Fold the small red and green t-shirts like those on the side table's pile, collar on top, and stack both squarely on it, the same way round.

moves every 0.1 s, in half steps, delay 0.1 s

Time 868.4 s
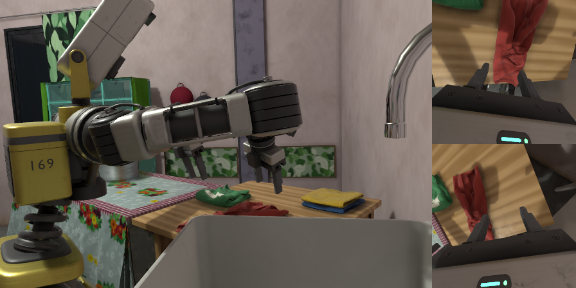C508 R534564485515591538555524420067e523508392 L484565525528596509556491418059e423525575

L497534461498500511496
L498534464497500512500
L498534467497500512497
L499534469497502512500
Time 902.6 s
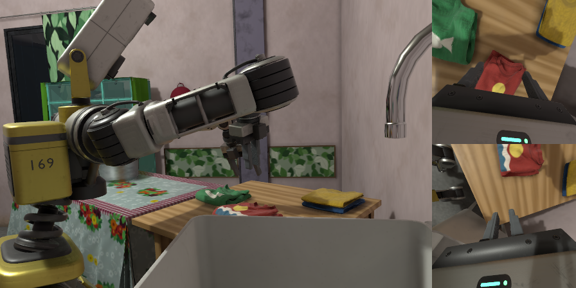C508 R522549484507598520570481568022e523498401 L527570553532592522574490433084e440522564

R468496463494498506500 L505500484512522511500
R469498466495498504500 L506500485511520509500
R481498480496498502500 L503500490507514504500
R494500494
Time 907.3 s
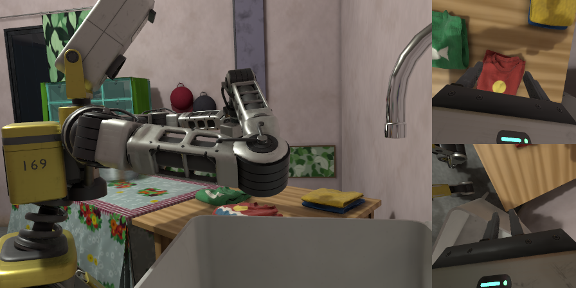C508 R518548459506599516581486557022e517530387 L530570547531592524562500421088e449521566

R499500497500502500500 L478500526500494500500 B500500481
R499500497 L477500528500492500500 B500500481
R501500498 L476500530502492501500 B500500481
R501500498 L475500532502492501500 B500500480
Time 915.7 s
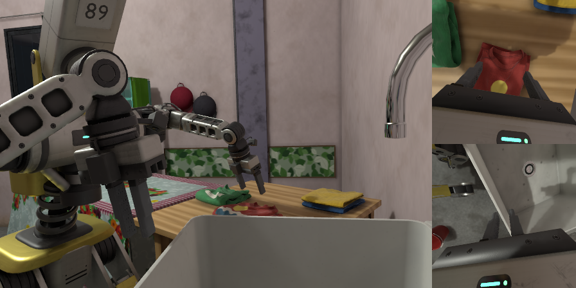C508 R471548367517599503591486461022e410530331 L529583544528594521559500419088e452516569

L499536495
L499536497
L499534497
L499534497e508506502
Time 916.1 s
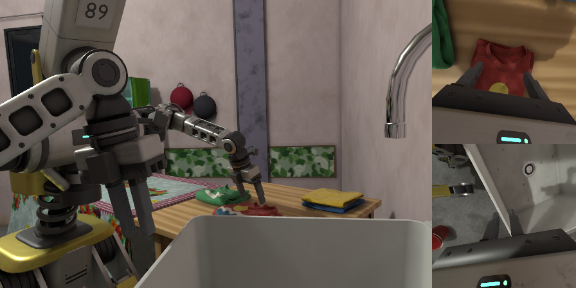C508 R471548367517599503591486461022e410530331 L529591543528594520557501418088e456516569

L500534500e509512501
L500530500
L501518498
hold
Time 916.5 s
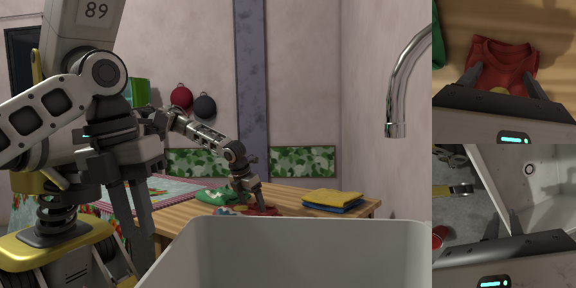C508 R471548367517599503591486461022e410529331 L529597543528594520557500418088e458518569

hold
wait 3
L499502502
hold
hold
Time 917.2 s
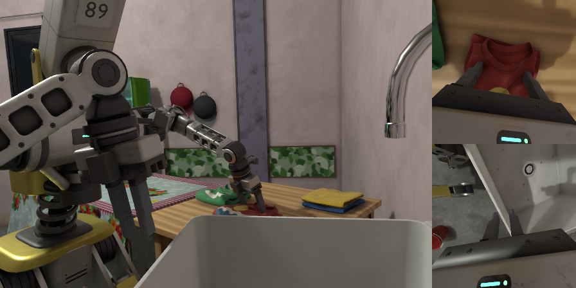C508 R471548367517599503591486461022e410529331 L529598543528594520557501418088e458518569

hold
hold
L501502498
hold
hold
L500500500
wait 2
L500506500498500499500
L499510502
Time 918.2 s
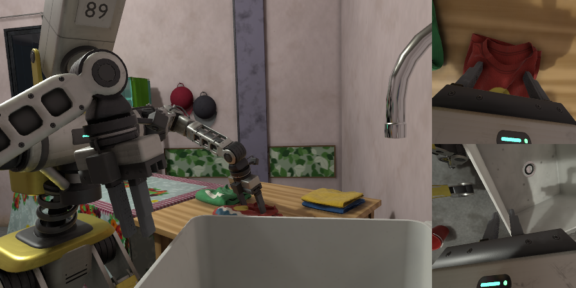C508 R471548367517599503591486461022e410529331 L529598543528594520557500418088e458518569

L499512502
L500512500
L500508500
hold
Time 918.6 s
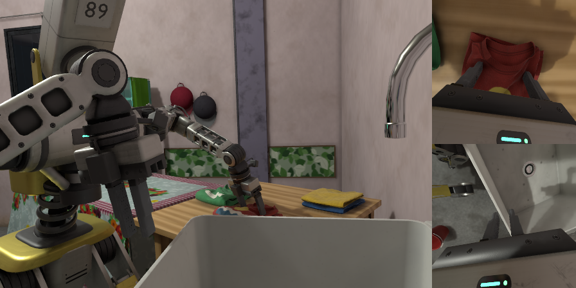C508 R471548367517599503591486461022e410529331 L529600543528594519557500418088e459518569

hold
L500502500
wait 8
L502502504
L507502511500498500500
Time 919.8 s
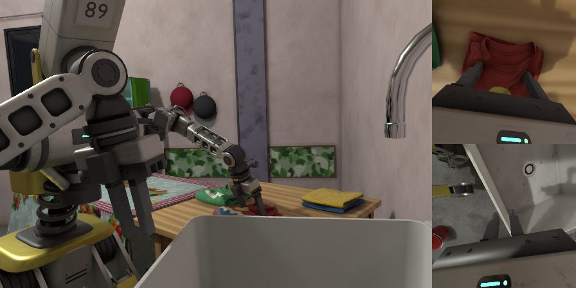C508 R471548367517599503591486461022e410529331 L529601543528594519557500418088e459518569

L511502518500496500500
L510502519500496500500
L510502519500496500500
L510502519501496498500
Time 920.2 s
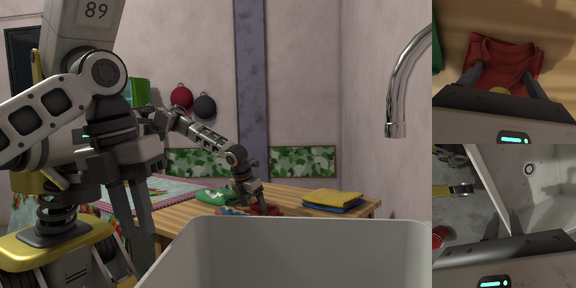C508 R471548367517599503591486461022e410529331 L531601547528594520559500420088e459517569

L511504518501496498500
L512504519500496500500
L512502519500496500500
L510502519501496498500
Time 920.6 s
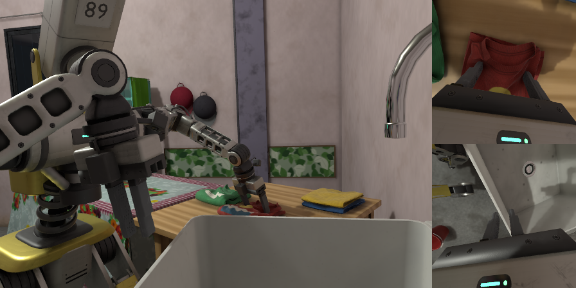C508 R471548367517599503591486461022e410529331 L533601550528594521562499421088e460517568

L510504519501496498500
L511504520500496500500
L512504519500496500500
L512504519501496498500
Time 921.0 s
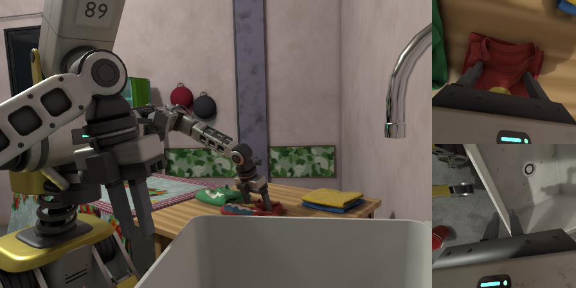C508 R471548367517599503591486461022e410529331 L535601554527594522564499423088e461517568

L511504518501496498500
L511504520500496500500
L512504519500496500500
L512504519501496498500
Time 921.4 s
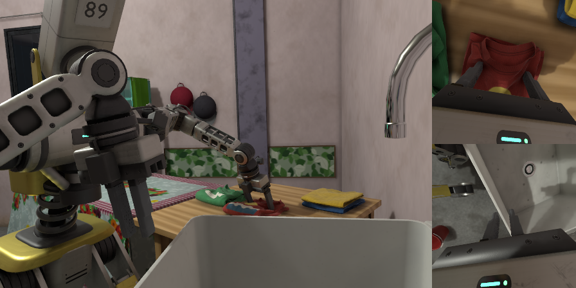C508 R471548367517599503591486461022e410529331 L538601558527593523566499425088e462517568

L510504519501496498500
L510504519500496500500
L511504520500496500500
L511504520
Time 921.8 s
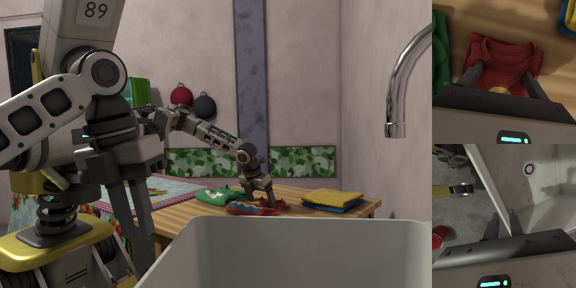C508 R471548367517599503591486461022e410529331 L540601562527593524569499427088e464517568

L511504518501496498500
L511504518
L510504515500496500500
L506504510500498500500
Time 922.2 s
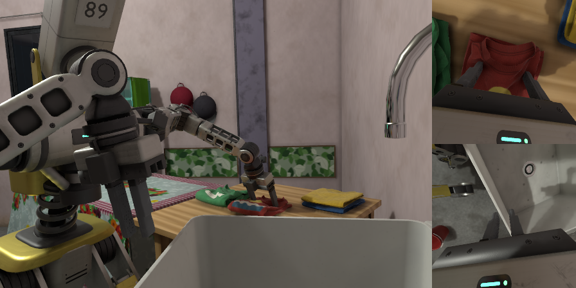C508 R471548367517599503591486461022e410529331 L542601566527593525570499429088e465517568

hold
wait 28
L501504503
L506504510503498499500
L511504518
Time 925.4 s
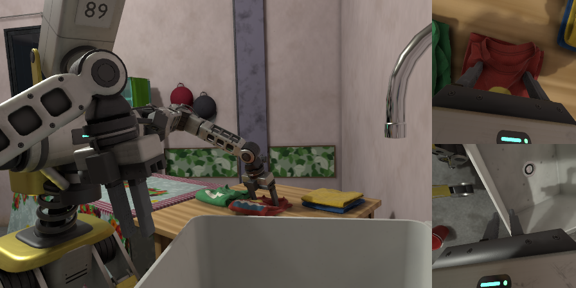C508 R471548367517599503591486461022e410529331 L542601566526593526571499429088e466517568

L513506521
L513504521503498499500
L513504521
L515504522
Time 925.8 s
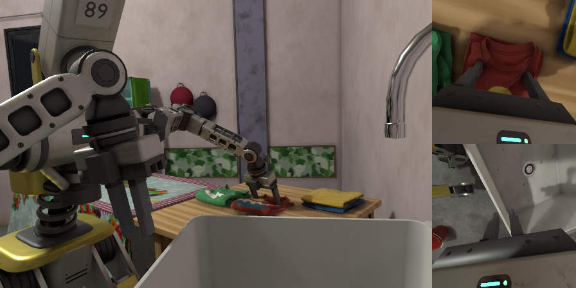C508 R471548367517599503591486461022e410529331 L545601570527592528572500430088e468517567

L519506523501500498500
L521506524
L520504525503500499500
L522504526
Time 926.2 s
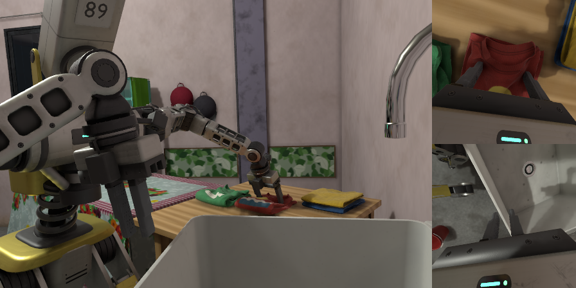C508 R471548367517599503591486461022e410529331 L549601575527592528572500431088e470517567

L525506528504500498500
L525506528
L524506530
L526506531501498498500
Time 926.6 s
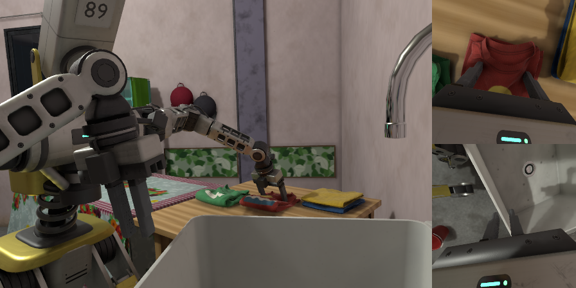C508 R471548367517599503591486461022e410529331 L554601580528591530572500431088e474518566

L527506529
L527506529503500499500
L527506529
L526504531503500499500
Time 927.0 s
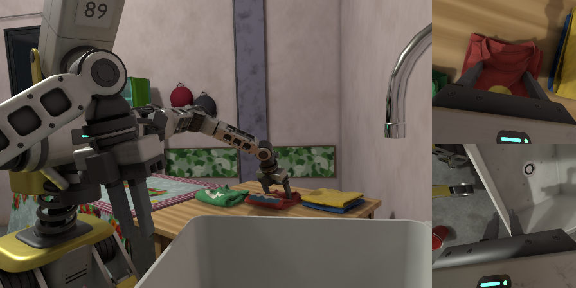C508 R471548367517599503591486461022e410529331 L559601586529591531573500431088e479519564

L525504528502500497500
L523506527
L522504526503500499500
L523504525503500499500
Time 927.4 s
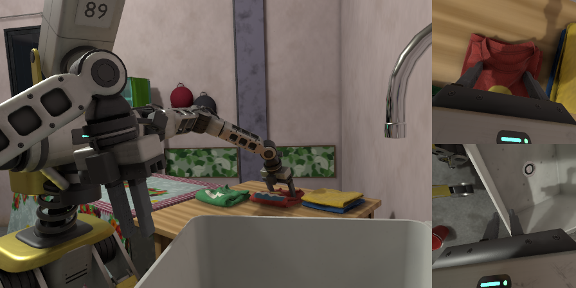C508 R471548367517599503591486461022e410529331 L564601592530590532573500431088e484519562

L519504523
L519504520501500498500
L515506518504500498500
L513504517
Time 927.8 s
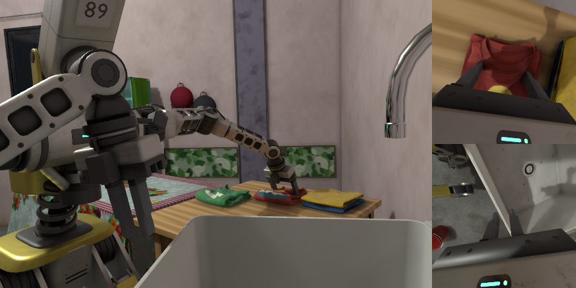C508 R471548367517599503591486461022e410529331 L568601597531589533573500431088e490520559

L510504515
L507506516
L504504516
L502504517501500498500
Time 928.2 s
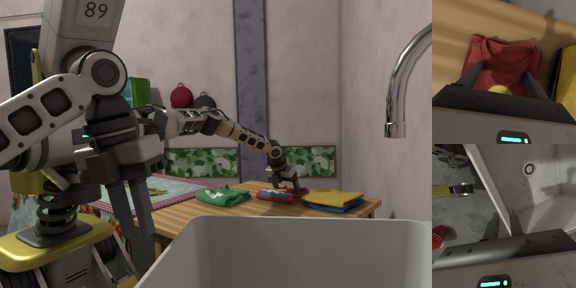C508 R471548367517599503591486461022e410529331 L571601600532589534573500432088e493521557

L501506519
L498506520
L496504519502500501500
L493504519
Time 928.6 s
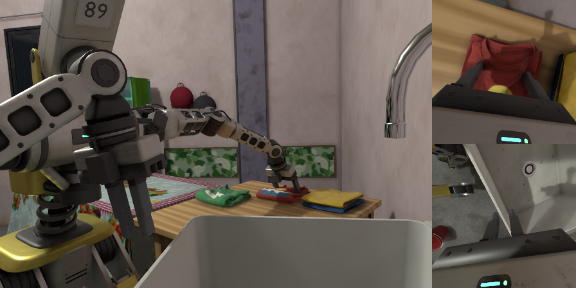C508 R471548367517599503591486461022e410529331 L571601604533588534573500432088e495521556

L493506519
L492504518
L491504516
L489506515
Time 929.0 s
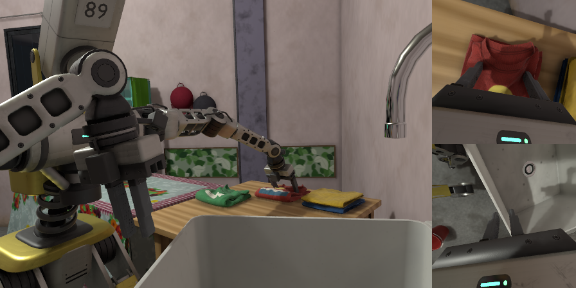C508 R471548367517599503591486461022e410529331 L570600607533588535573500431088e496522555

L493506508501500498500
hold
hold
L498506499501500503500
